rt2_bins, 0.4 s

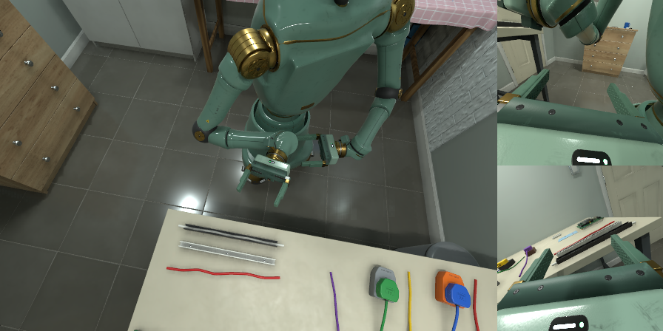R 439 -357 862, 64 -77 7, -75 -64 -19, 110. L 320 -108 744, -39 -92 -7, -91 39 -14, 110. Camera 606 -473 1515, -37 18 -91, 41 91 1

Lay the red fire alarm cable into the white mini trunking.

0 151 105 151 154 137 79 0 128 128 128 128 128 128 0
